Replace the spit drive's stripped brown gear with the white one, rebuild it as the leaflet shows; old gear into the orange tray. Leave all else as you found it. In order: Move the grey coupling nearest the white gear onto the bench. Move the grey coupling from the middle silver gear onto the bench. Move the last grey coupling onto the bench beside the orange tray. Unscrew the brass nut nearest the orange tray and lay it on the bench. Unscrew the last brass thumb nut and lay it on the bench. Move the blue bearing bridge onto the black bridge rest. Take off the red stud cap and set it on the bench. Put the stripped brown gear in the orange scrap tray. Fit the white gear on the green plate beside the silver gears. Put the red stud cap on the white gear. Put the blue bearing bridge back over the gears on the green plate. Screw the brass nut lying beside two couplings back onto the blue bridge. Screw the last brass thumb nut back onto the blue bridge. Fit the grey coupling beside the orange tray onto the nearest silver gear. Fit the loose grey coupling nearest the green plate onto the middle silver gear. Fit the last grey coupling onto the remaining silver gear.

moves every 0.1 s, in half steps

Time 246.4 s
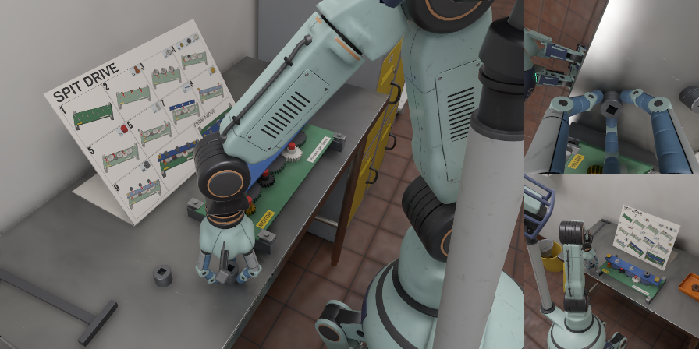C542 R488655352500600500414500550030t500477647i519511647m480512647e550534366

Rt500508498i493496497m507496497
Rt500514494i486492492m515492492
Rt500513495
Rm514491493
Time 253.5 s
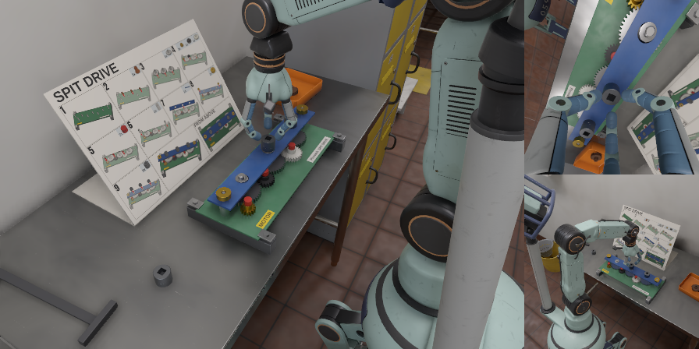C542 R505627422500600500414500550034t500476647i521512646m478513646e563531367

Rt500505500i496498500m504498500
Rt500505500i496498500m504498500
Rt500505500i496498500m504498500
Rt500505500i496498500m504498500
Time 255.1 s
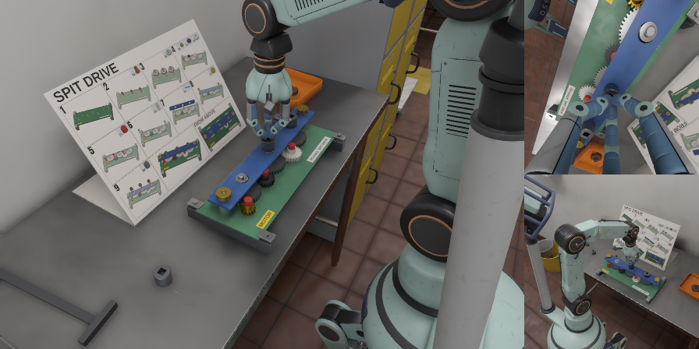C542 R505627422500600500414500550000t500494648i507504648m493504647e563531368

R500508500i494496496m505497497
R500508500m505497497
R500510500i494496497
R500514500t500515491i482489488m517490488
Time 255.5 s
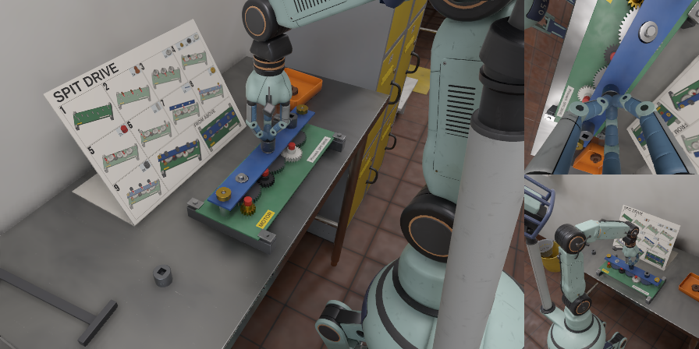C542 R505628422500600500414500550000t500494647i506504647m493504647e563531368

R502520500t500525483i471483475m529483476
R502524501t500530478i466480467m534480468
R502526501
R502524501m532481469
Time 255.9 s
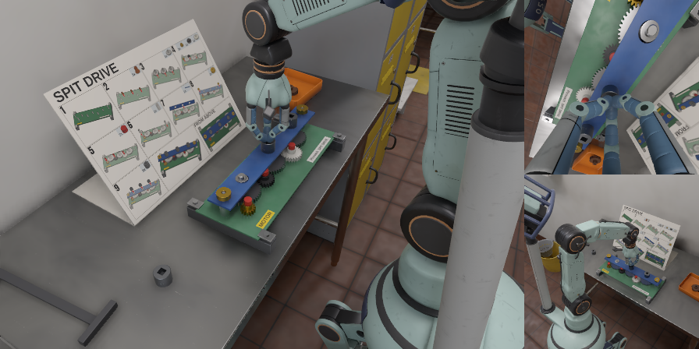C542 R505630422499600501414499550000t500495647i505503645m495503645e563531368

hold
Ri467481469
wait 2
R504512501
R502498500
R499476494
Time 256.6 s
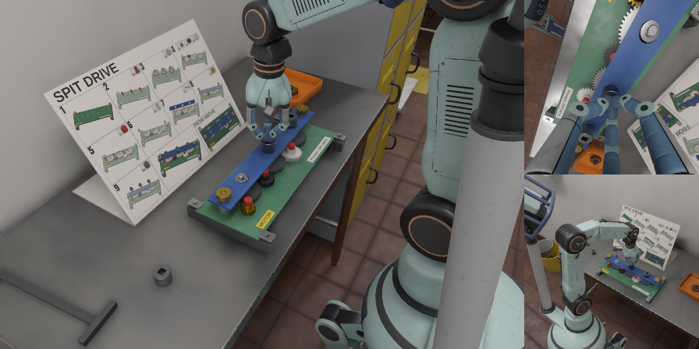C542 R505629422500600500414500550000t500495647i505504646m495503645e563531368

R490456484t500528479m531482470
R473464461t500517487i478487481m521488482
R457486438t500493497i502500496m498501496
R446504424t500475500i520511501m480511501
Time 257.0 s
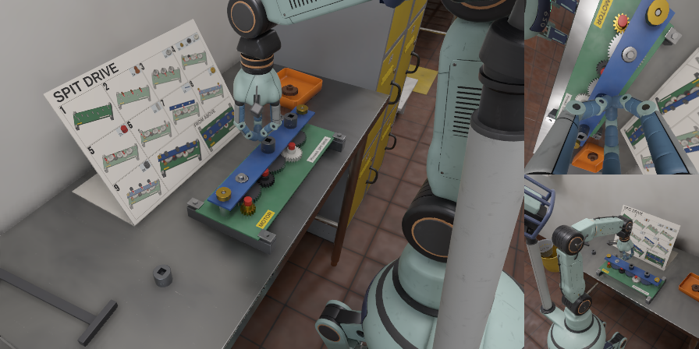C542 R498623412500600501414500550000t500491645i506504644m493504644e565530366

R442516417t500475501i522512502m479512502
R441524415m482511503
R443526415
R443526415
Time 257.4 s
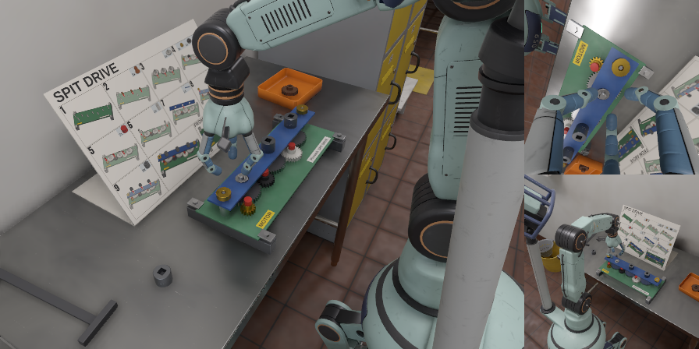C542 R486628393501600501414500550046t500469647i527515647m474515646e562531368

R442524417
R441524415
R441526415
R441526415
